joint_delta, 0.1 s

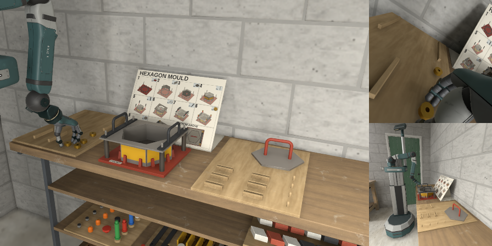R joints -86 70 123 -51 12, 66 407 26, -13 3 -99, 24 97 0, 36, tips 15 21 124, 21 72 125, 4 72 125. Torso joints 868. Base. Camera 987 -432 553, -41 84 -35, 90 44 3

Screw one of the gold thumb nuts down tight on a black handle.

R499500500500501492t500504500i500497500m500496500 B500500500
